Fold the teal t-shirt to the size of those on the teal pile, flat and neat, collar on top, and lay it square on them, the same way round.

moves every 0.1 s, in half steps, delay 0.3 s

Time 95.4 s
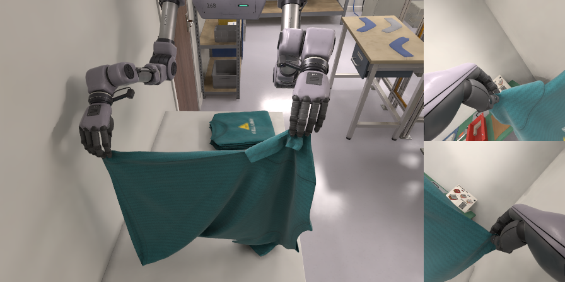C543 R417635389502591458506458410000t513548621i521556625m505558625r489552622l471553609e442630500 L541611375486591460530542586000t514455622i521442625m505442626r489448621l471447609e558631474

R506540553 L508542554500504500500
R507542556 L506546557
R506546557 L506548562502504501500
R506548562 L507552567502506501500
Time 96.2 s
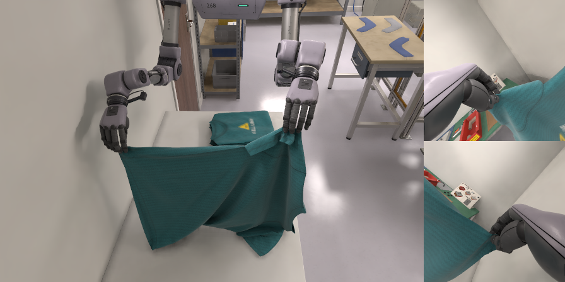C543 R419652410502591458506457410000t513548621i521556625m505558625r489552622l471553609e444643524 L544628398484591461534542584000t514455622i521442625m505442626r489448621l471447609e565645500

R508546558 L508550561501506498500
R506544557503500499500 L508550558503506499500
R505542555504500500500 L507546556
R504536548 L506540548503504499500
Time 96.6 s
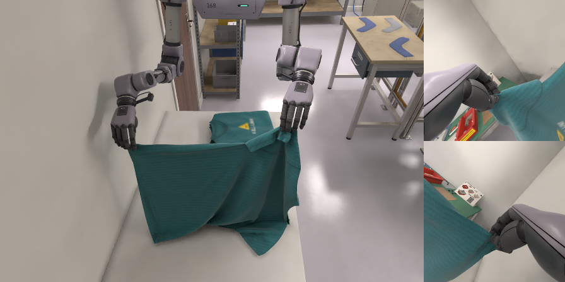C543 R421662424503591458506458409000t513548621i521556625m505558625r489552622l471553609e444647539 L546640412483591462537542583000t514455622i521442625m505442626r489448621l471447609e571648518

R503534545502500501500 L505538546503504499500
R503530538503500499500 L505534541503504499500
R502528535503500499500 L505530537503504499500
R502522530 L504526531503504499500
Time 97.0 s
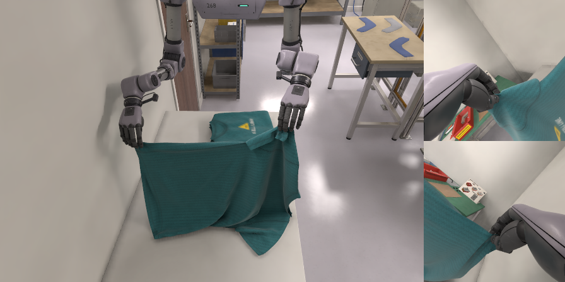C543 R422671436503592460506460409000t513548621i521556625m505558625r489552622l471553609e445648552 L547650425483592464540540582000t514455622i521442625m505442626r489448621l471447609e576648534

R503522529502500501500 L504524527
R503518524 L503522524503502499500
R502516522502500501500 L502518522
L501510514500502500500
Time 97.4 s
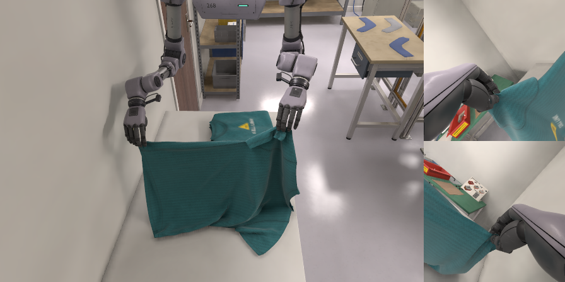C543 R422677444503592461506461408000t513548621i521556625m505558625r489552622l471553609e445647560 L548656433482592466542538582000t514455622i521442625m505442626r489448621l471447609e579646544

L500502504500502500500
R498500499
hold
hold
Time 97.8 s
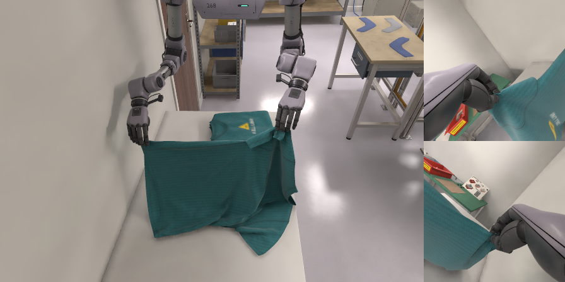C543 R423680448502593462506462408000t513548621i521556625m505558625r489552622l471553609e446647565 L549660437482593467544538582000t514455622i521442625m505442626r489448621l471447609e580644550

hold
hold
hold
hold
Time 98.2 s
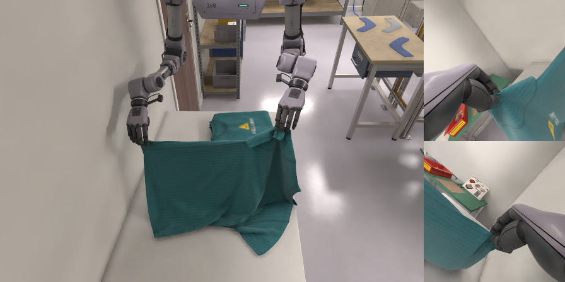C543 R423681448502593462506462408000t513548621i521556625m505558625r489552622l471553609e445647565 L549660437482593467544537582000t514455622i521442625m505442626r489448621l471447609e580644549

hold
hold
hold
hold
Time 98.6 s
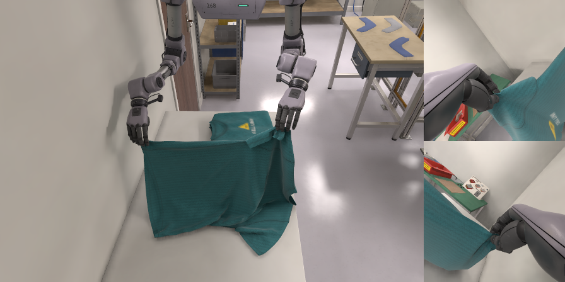C543 R423681448502593462506462408000t513548621i521556625m505558625r489552622l471553609e445647565 L549660437482593467544537582000t514455622i521442625m505442626r489448621l471447609e580644549

hold
hold
hold
hold
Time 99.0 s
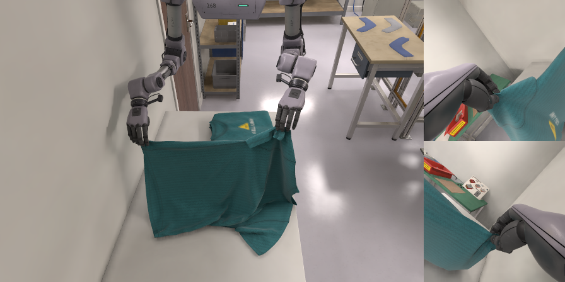C543 R423681448502593462506462408000t513548621i521556625m505558625r489552622l471553609e445647565 L549660437482593467544537582000t514455622i521442625m505442626r489448621l471447609e580644549

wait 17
R502500501 L502502501
R502508510 L502510510
R502516517503500499500 L502518522501502498500
R502522526 L503524529
R503522524 L506524528502502501500
R503526529502500501500 L506530532503502499500
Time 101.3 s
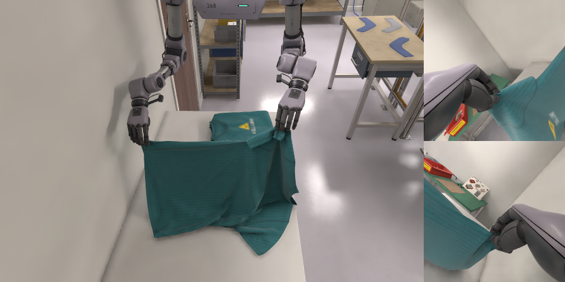C543 R423682449502593463506463407000t513548621i521556625m505558625r489552622l471553609e446647565 L549661438482593467544537582000t514455622i521442625m505442626r489448621l471447609e581644550

R504528531 L505532537503504499500
R504532536504500500500 L505538541503504499500
R506536540 L508540545504504497500
R504538543504500500500 L505544550504504497500
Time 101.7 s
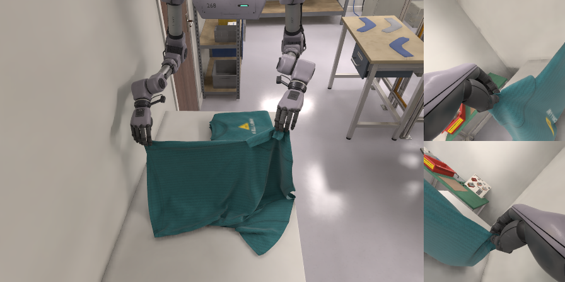C543 R424687455502593464506464407000t513548621i521556625m505558625r489552622l471553609e446646570 L550667445483593469546536581000t514455622i521442625m505442626r489448621l471447609e582641557

R505544550504500500500 L507548556504504497500
R506548553506500501500 L508554561504504497500
R507552556506500501500 L509558564505504498500
R506552557506500501500 L507558567505504498500
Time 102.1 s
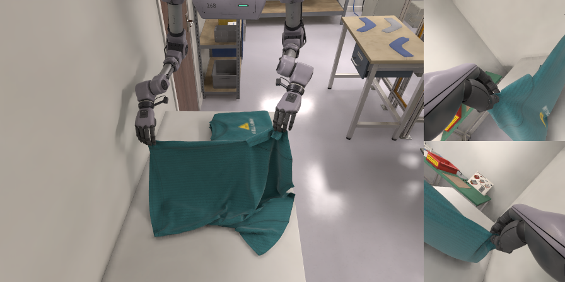C543 R425695464502594467506467406000t513548621i521556625m505558625r489552622l471553609e447644577 L551676455483594471549533581000t514455622i521442625m505442626r489448621l471447609e584636566

R508556563507500499500 L508562570506504497500
R508556563507500499500 L509564573507506495500
R508556563509500500500 L509564573507506495500
R508556563509500500500 L509564573506504497500
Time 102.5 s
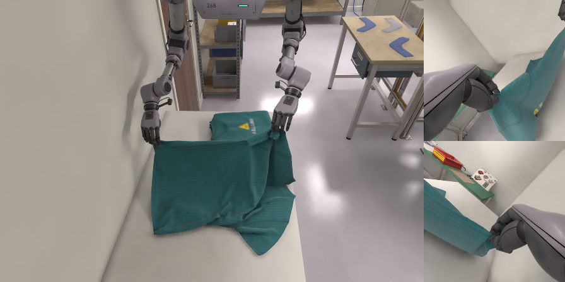C543 R426706477502596471506471404000t513548621i521556625m505558625r489552622l471553609e448642584 L553689470484596475552529580000t514455622i521442625m505442626r489448621l471447609e585630576

R508558563509500500500 L507564572506504497500
R507554560509500500500 L506560569507504495500
R505550555509500500500 L507556565507504495500
R506548553508500502500 L505554564507504495500
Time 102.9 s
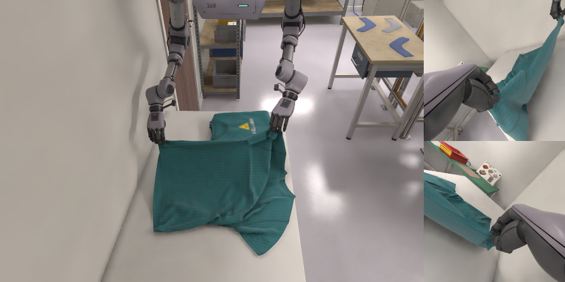C543 R428718491502597477506477403000t513548620i521556625m505558625r489552622l471553609e449639591 L555703486486597480556524580000t514455622i521442625m505442626r489448621l471447609e585624583

R506544548506500501500 L506550557507504495500
R505540546507500499500 L506546553507504495500
R504538540507500499500 L505542546506502497500
R504534536506500501500 L504536543506502497500
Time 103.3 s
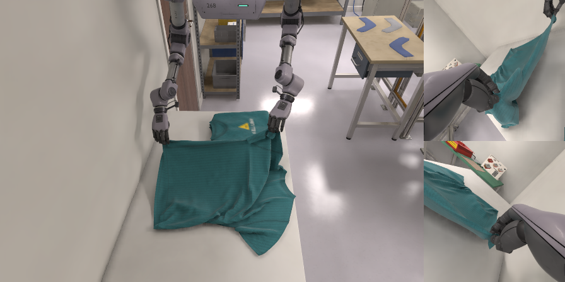C543 R429729502501599483506483402000t513548620i521556625m505558625r489552622l471553609e450637594 L557715500490598485559518579000t514455622i521442625m505442626r489448621l471447609e584621586

R504530531506500501500 L504532539505502496500
R504526531506500501500 L505530534504502497500
R502522526504500500500 L503526529504502497500
R503522524504500500500 L504524527504502497500
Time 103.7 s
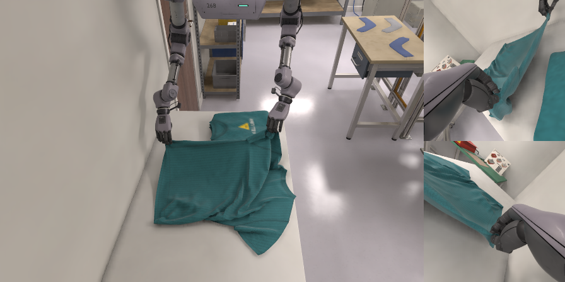C543 R430737511501599487506487401000t513548620i521556625m505559625r489552622l471553609e450637595 L558724510492599490561513579000t514455622i521442625m505442626r489448621l471447609e583620587

R500520521504500500500 L500522525504502497500
R502512513 L503512515
L500504504
hold
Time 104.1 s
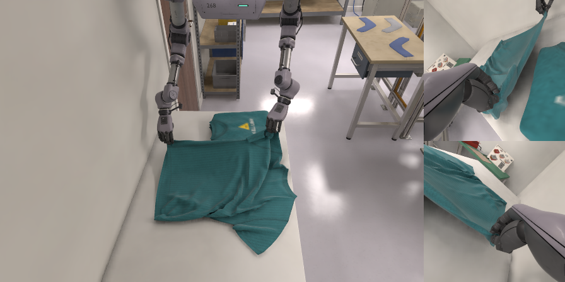C543 R430742517500600491506491401000t513548620i521556625m505559625r489552622l471553609e450637595 L558730516494600492562510578000t514455622i521442625m505442626r489448621l471447609e583620587

L500500500
hold
hold
hold
hold
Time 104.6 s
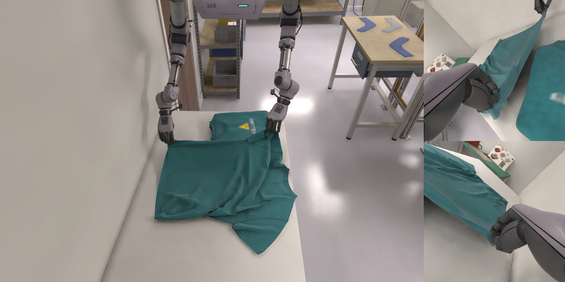C543 R431743518501600492506492401000t513548620i521556625m505559625r489552622l471553609e450637595 L559731517495600493562509578000t514455622i521442625m505442626r489448621l471447609e583620587

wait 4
L499496493500498500500
R499500497 L498492483501496498500
R500500496502500501500 L496490478501496498500
R500500496 L495488475503496499500
R501500494503500499500 L497488471503494499500
R499500493 L495488466501492498500
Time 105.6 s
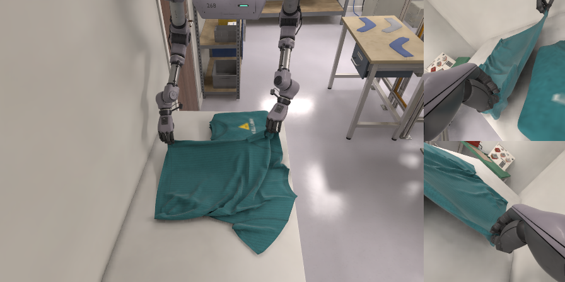C543 R431743518501600492506492401000t513548620i521556625m505559625r489552622l471553609e450637595 L559730516495600493561508579000t514455622i521442625m505442626r489448621l471447609e582621587

R498500492502500501500 L496490457501492498500
R499500493504502502500 L494492452501492498500
R498500490504502500500 L491494443503490499500
R498500490504502500500 L491498441504488497500
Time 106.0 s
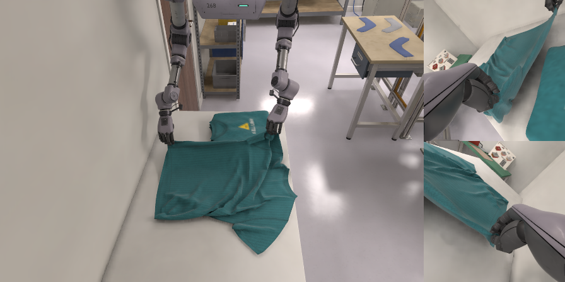C543 R431743516501600493506493400000t513548620i521556625m505559625r489552622l471553609e451638594 L558727510496600494557507582000t514455622i521442625m505442626r489448621l471447609e579622587

R498502490504502500500 L491506436504486497500
R500504491504502500500 L491514432505486496500
R499504488504502500500 L489522431505486496500
R498504490504504500500 L489528435504486497500
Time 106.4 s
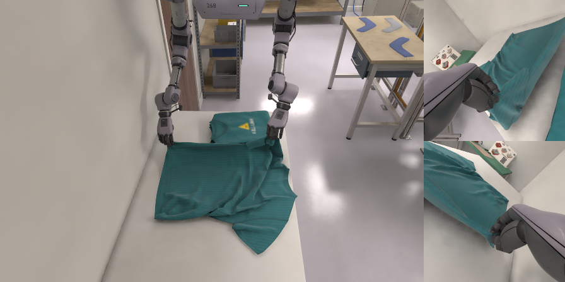C543 R430743515500600496505496400000t513548620i521556625m505559625r489552622l471553609e452639592 L556726498497600496552505586000t514455622i521442625m505442626r489448621l471447609e574628582

R499506493l500499500 L491530441504486497500
R499506493502502501500 L492532446501488498500
R499504493502502501500 L492532455501488498500
R501504494500504500500 L493532462501490498500
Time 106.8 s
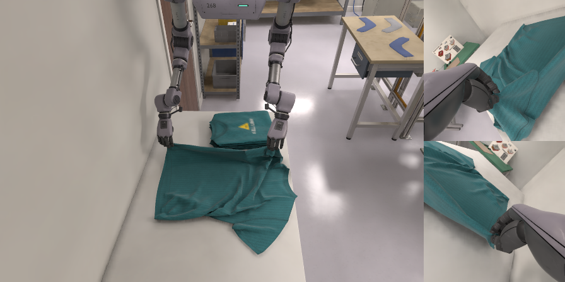C543 R430744513500600499502499400000t513548620i521556625m505559625r489552622l471553609e454640589 L554731484499600499542501591000t514455622i521442625m505442626r489448621l471447609e569636571

R500506496 L494530469500492500500
R499506497500502500500 L495530475498492499500
R500504496 L498526478498494499500
R500502496500502500500 L495522484500494500500t508465477
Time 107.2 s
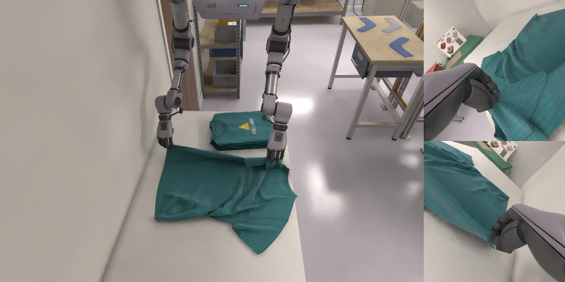C543 R430745511500600500500500400000t513548620i521556625m505559625r489552622l471553609e455641587 L552738474500600501534499594000t513455622i521442625m505442626r489448621l471447609e565642560

L498520487
R500502500500502500500 L497516489500496500500
L499508493
hold
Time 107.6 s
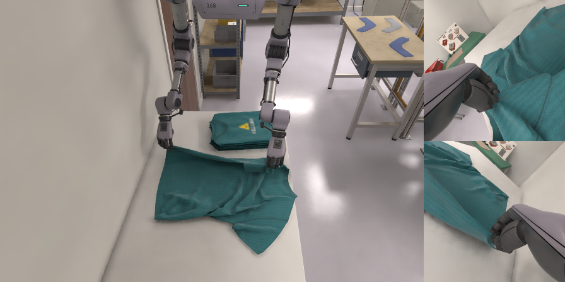C543 R430746510500600500499500400000t513548620i521556625m505559625r489552622l471552609e455641586 L552743469500600500529500596000t513455622i521442625m505442626r489448621l471447609e563644553

hold
hold
hold
hold
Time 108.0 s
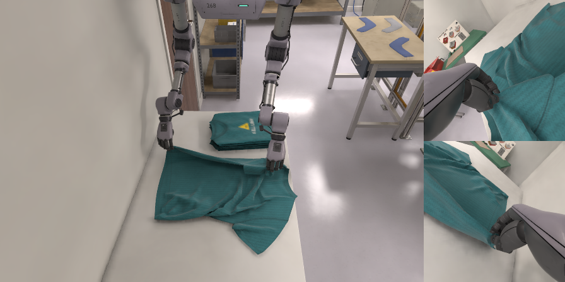C543 R430746510500600500498500400000t513548620i521556625m505559625r489552622l471552609e455642586 L551746467500600500528500596000t513455622i521442625m505442626r489448621l471447609e563645551

R500504500 L500504500
R500514500e501516498 L500516500e500514500
R499530497e500532500 L500530500e502532501
R500544500e501544498 L500544500e500542500
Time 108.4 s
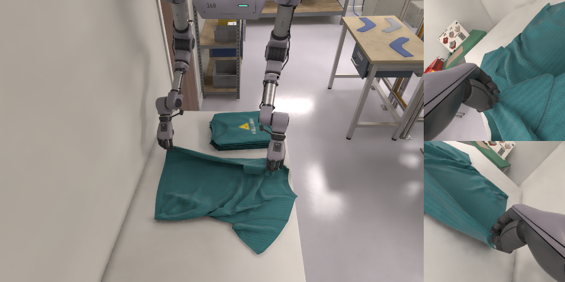C543 R430746510500600500498500400000t513548620i521556625m505559625r489552622l471552609e455642586 L551746467500600500528500596000t513455622i521442625m505442626r489448621l471447609e563645551

R500548500e500544496 L500548500e500544496
R500546500e499542497 L501546498e502542496
R500536500e501540503 L500536500e501540503
R499520502e502526508 L500520500e501528507
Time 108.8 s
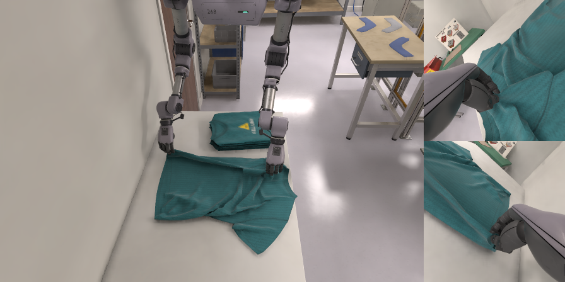C543 R430754510500600500498500400000t513548620i521556625m505559625r489552622l471552609e455647585 L551753468500600500528500596000t513455622i521442625m505442626r489448621l471447609e563651550

hold
R500500500
L500500500
hold
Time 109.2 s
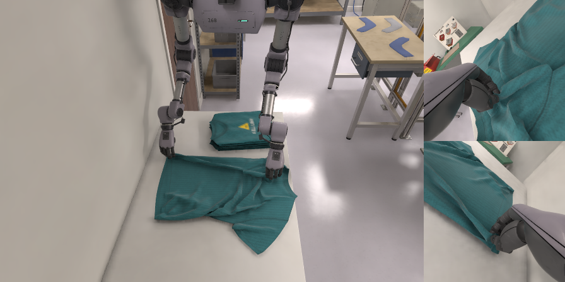C543 R430760510500600500498500400000t513548620i521556625m505559625r489552622l471552609e455655586 L551760467500600500528500596000t513455622i521442625m505442626r489448621l471447609e563659551

hold
L499502497
R499502497 L498502495500498500500
R500504496500502500500 L497502489500496500500
R501504494500504500500 L494502486500494500500
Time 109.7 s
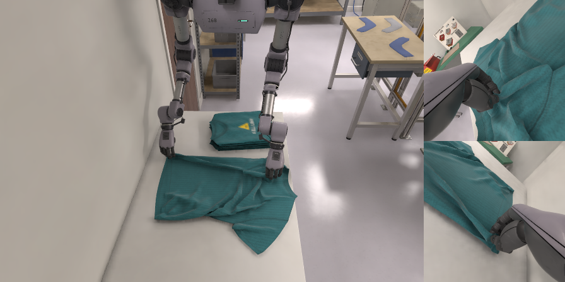C543 R430760510500600500498500400000t513548620i521556625m505559625r489552622l471552609e455655586 L551759467500600500528500596000t513455622i521442625m505442626r489448621l471447609e563659551

R501504494500504500500 L494502481500494500500
R500504491500504500500 L493504478500492500500
R502504492500504500500 L496504478500492500500
R501504494500504500500 L495504479500492500500
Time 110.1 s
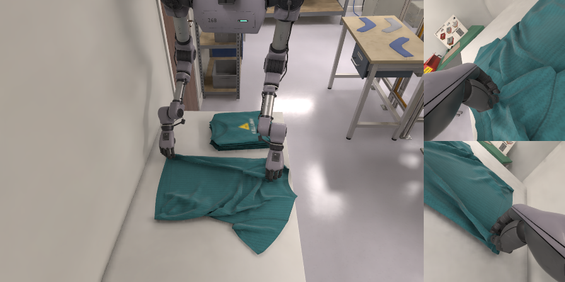C543 R430761510500600500497500400000t513548620i521556625m505559625r489552622l471552609e456656585 L551760465500600500525500597000t513455622i521442625m505442626r489448621l471447609e562659549

R500504496 L497502485
R500504496499502502500 L497502489497496501500
L498500495
L500500500
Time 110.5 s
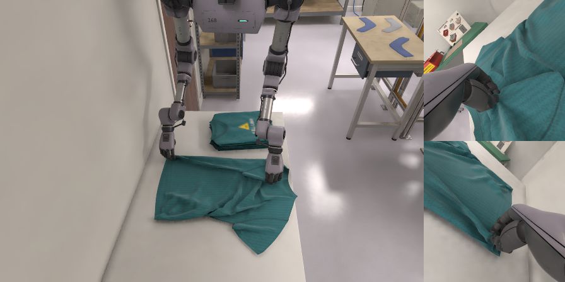C543 R430762508500600500494500400000t513548620i521556625m505559625r489552622l471552609e456656583 L549761461500600501520499598000t513455622i521442625m505442626r489448621l471447609e560660545

hold
hold
hold
L500502500
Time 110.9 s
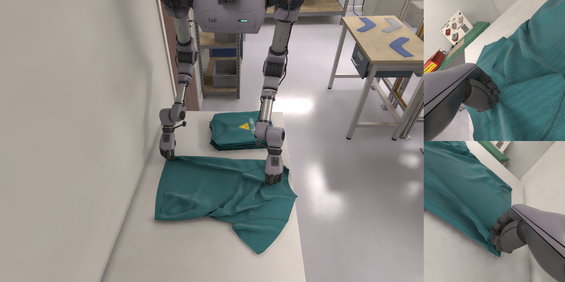C543 R431762507500600500493500400000t513548620i521556625m505559625r489552622l471552609e457657582 L549761460500600499518501598000t513455622i521442625m505442626r489448621l471447609e560660544

hold
R500502500 L501502498
L501502498
R500502500 L500502500
R500502500 L500502500
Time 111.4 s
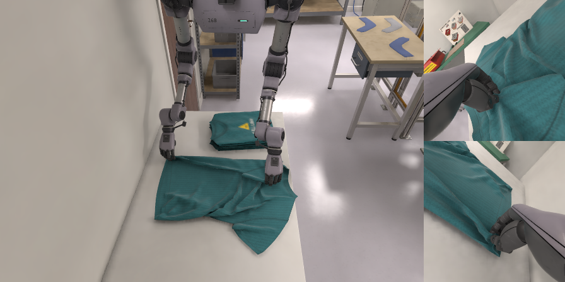C543 R430762507500600500493500400000t513548620i521556625m505559625r489552622l471552609e457657582 L549761460500600499518501598000t513455622i521442625m505442626r489448621l471447609e560660543

R500502500 L500502500
L500502500
Rt507527485i498480491m500488495l500501500 L500500500t507470482i498521490m500512494r500499500l500499500
R500498500t504510496i499490496m500494498r500503500l499504500 L500496500t504487494i499511496m500506497r500496500l499496500
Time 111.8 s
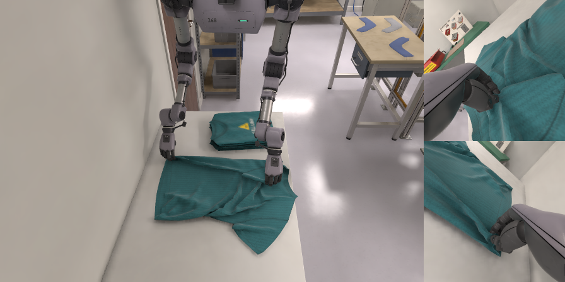C543 R430763508500600500493500400000t513548620i521556625m505559625r489552622l471552609e457657582 L549762459500600499518501598000t513455622i521442625m505442626r489448621l471447609e560661543

R500496500t502492503i500499500m500498500r499506500l499506500 Lt502505501i500502499m500501499r499494500l499495500
Rt502487504i500502500m500499500r499506500l499506500 L500498500t502510502i500499500m500500499r499494500l499494500
Rt503487504 Lt502510502
Rt502491502 L500498500t501508502m500499500
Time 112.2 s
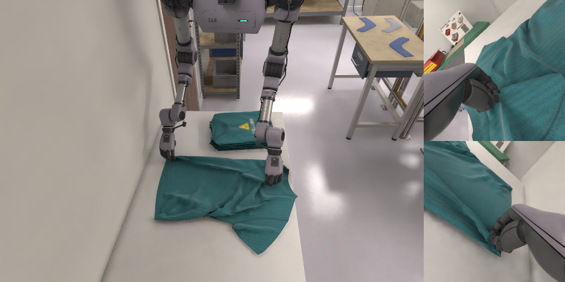C543 R430762507500600500493500400000t513547621i521557625m505559626r489554621l470555609e457657582 L549761459500600499518501598000t514456622i521442625m505442626r489446621l470445609e560661543

Rt500498500 Lt500502501
Ri500499500 L500502500i500499500m500498500r500499500l500499500
R499500497t499499499i500503500m500503500r500503500l499503500 L501504498t500502499i500496500m500496500r500496500l499496500
R499500493t500501500i500501500m500501500r500501500l500501500 L499502493t500500499i500499500m500499500r500499500l500499500
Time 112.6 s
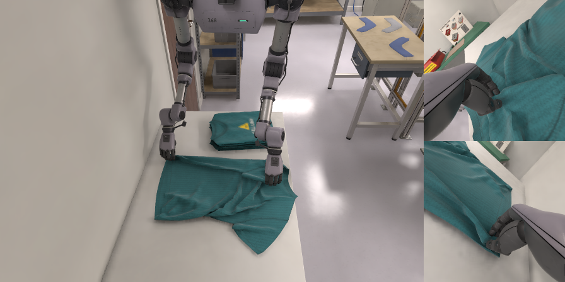C543 R430762507500600500493500400010t516533625i521559625m505558626r488559622l469560609e457657582 L549761459500600499518501598010t515467625i521442625m505442625r488441621l469440609e560660543

R498502490t500497500i500503500m500504500r500503500l499503500 L498502490t500503500i500497500m500497501r500497500l499497500
R499502488t500499500i500501500m500501500r500501500l500501500 L498502490t500502500m500499500l500499500
R498502490t500496500i500504500m500504500r500504500l499503500 L498502490t500505500i500495500m500495500r500495500l499495500
R500502491t500500499i500501500m500500499r500501500l500500501 L498502490t500501500i500499500m500499500r500499500l500499500
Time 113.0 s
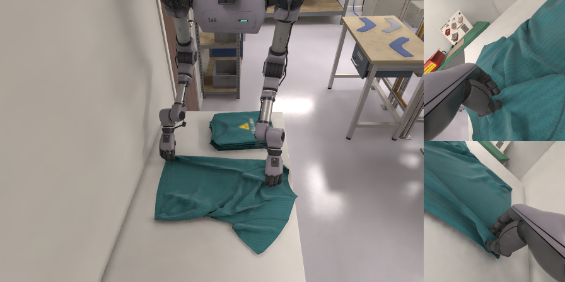C543 R430762507500600500493500400011t515534625i522560625m505560626r488560622l469561609e457657582 L549761459500600499518501598013t515467624i522439625m505439625r488439621l469438609e560661543

R498502490t500497500i500503500m500503500r500503500l499503500 L498502490t500503500i500497500m500497500r500497500l499497500
R499502488t500499500i500501500m500501500r500501500l500501500 L498502490t500501500i500499500m500499500r500499500l500499500
R500502491t500496500i500504500m500504500r500503500l499504500 L498502490t500504500i500496500m500495500r500496500l499496500
R500502491t500499500i500501500m500501500r500501500l500501500 L498502490t500501500i500499500m500499500r500499500l500499500
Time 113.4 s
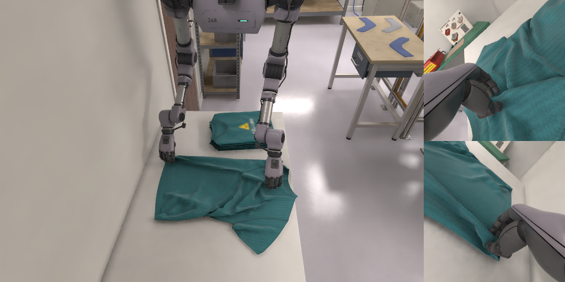C543 R430763505500600500493500400016t515531624i522563625m505562625r488563622l468564610e457658580 L548762457500600499518501598020t515471624i522436625m505436625r488435621l468435609e560661540

R500500491t500497500i500503500m500504500r500503500l499503500 L498504490t500504500i500496500m500496500r500496500l499497500
R499500488t500499500i500501500m500501500r500501500l500501500 L497504489t500501500i500499500m500499500r500499500l500499500
R498502490t500495500i500504500m500504500r500504500l499504500 L498502492t500505500i500496500m500496500r500496500l499496500
R498502490t500492500i501506500m500506500r499506500l499506500 L498500490t500508500i501494500m500494500r499494500l499493500
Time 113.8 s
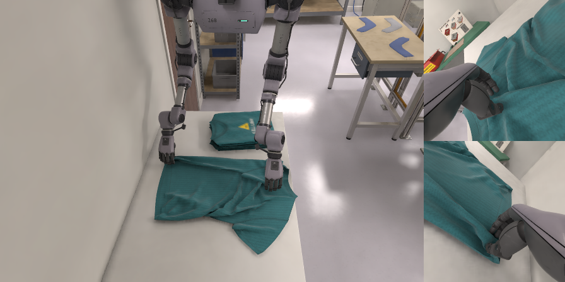C543 R430763503500600500493500400022t515528624i522566625m505565625r488566622l468567610e457658578 L548762455500600499518501598026t515474624i522433625m505433625r487432621l467432609e560661538

Rt500487500i501509500m500509500r499509500l498509500 L499502493t500512500i501491500m500491500r499491500l498491500
Rt500485499i501510500m500510500r499510500l498510500 Lt500515499i501490500m500490500r499490500l498491500
Rt500483499i501511500m500511500r499511500l498510500 Lt500516499i501489500m500489500r499489500l498491500
R500500500i501511500m500511500r499511500l498510500 Lt500515499i501491500m500491500r499491500
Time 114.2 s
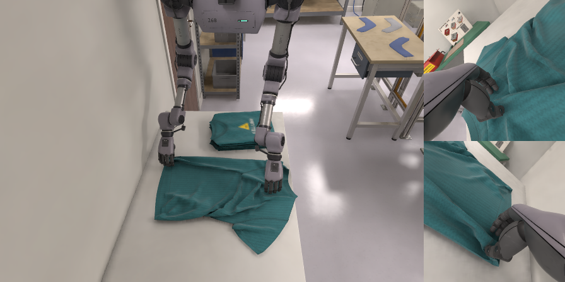C543 R430763500500600500493500400035t515521624i523571625m505571625r487571622l467572610e457659576 L548763452500600499518501598039t515481624i523427625m505427625r487426621l466425610e559662536

Rt500496501l499506500 Lt500504500
Rt500501501 Lt500496501l500499500
Rt500503501 Ll500499500
Rt500502500 Lt500494501i500504500m500502500r500503500l500501500
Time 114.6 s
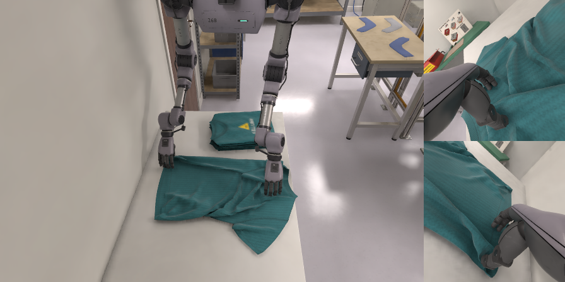C543 R430763500500600500493500400067t515504623i524585625m505585625r486585622l464587610e457659576 L548763452500600499518501598071t515500623i524414625m505414625r486414621l464415610e559662535

Lt500490500i499507500m500504500r501506500l501505500
Lt500490500m500504500r501507500l501506500
Lt500502500i500496500m500498500r500497500l500498500
Lt500506500
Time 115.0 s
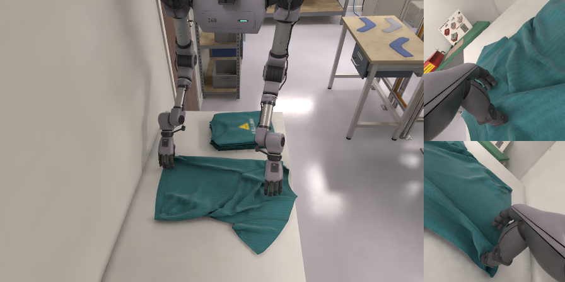C543 R430763500500600500493500400066t515506624i524587625m505587625r486587622l464587610e457659576 L548763452500600499518501598064t515493625i524416625m505414625r486414621l464415610e559662535

hold
Ll500498500
Ll500498500
R500496500 L500494500
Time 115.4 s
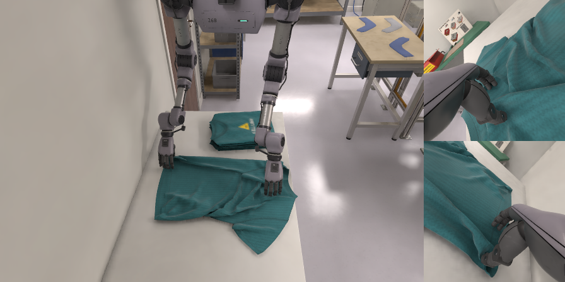C543 R430763500500600500493500400066t515506624i524587625m505587625r486587622l464587610e457659576 L548763452500600499518501598064t515492625i524414625m505413625r486414621l464415610e559662535

R500484500 L500484500501502498500
R500470500 L502474501
R500460500503500499500 L503466499502504501500
R500452496 L504458500502506501500
R501444494500498500500 L505446498500508500500
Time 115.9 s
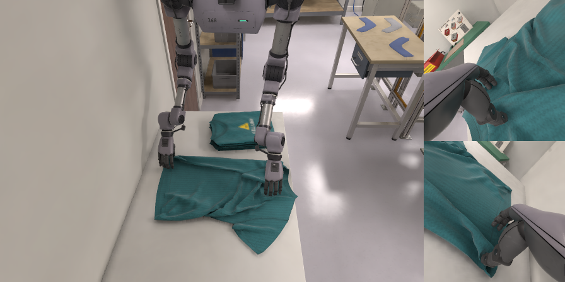C543 R430762500500600500493500400066t515506624i524587625m505587625r486587622l464587610e457659577 L548762452500600500519500598065t515493624i524413625m505413625r486413621l464413610e559661537

R500434491 L507436499501510498500
R499424488500496500500 L510426498501512498500
R498416478501494498500 L511418497500512500500
R496410469500490500500 L511412497500516500500
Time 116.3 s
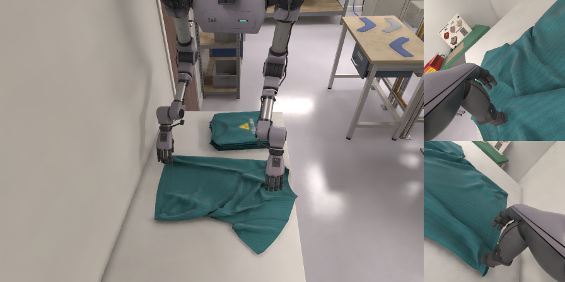C543 R430752499500600501493501400066t515506624i524587625m505587625r486587622l464587610e458656583 L548752452500600500523500597065t515493624i524413625m505413625r486413621l464413610e560661543

R497414462500488500500 L512414495502518501500
R498416456500488500500 L514416494502518501500
R496424452501488498500 L514422494500516500500
R495432454501488498500 L514428494500516500500
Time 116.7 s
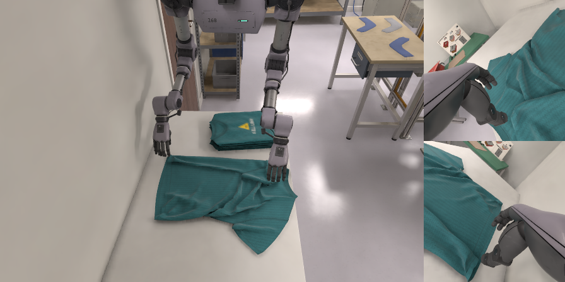C543 R429734495500600501498501400066t515506624i524587625m505587625r486587622l464587610e457654588 L551735452501600500532500595065t515493624i524413625m505413625r486413621l464413610e564659550

R496444457498488499500 L512440495502514501500
R497456462498490499500 L511452497502512501500
R496464469500492500500 L506462497500510500500
R497472476500492500500 L506470497500508500500
